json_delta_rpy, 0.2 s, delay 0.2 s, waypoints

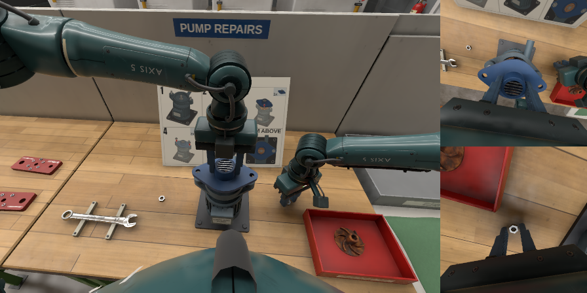R 412 -184 19, -1 -1 -100, -47 88 0, 25. L 381 7 197, -1 0 -100, -4 -100 0, 45. Base. Head 3 45. Camera 111 4 531, 71 4 -70, 5 -100 0

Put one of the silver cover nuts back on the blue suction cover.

{"right": {"position": {"x": -0.1, "y": -0.1, "z": -4.4}, "rotation": {"roll": 0.0, "pitch": -0.1, "yaw": 0.1}, "grip": 0.00}, "left": {"position": {"x": 8.2, "y": 0.3, "z": -20.6}, "rotation": {"roll": -0.2, "pitch": -0.2, "yaw": 0.5}, "grip": 0.32}, "base": {"forward": 0.1, "left": 0.0, "turn_left": 0.0}, "head": {"pan": 0.0, "tilt": -0.1}}
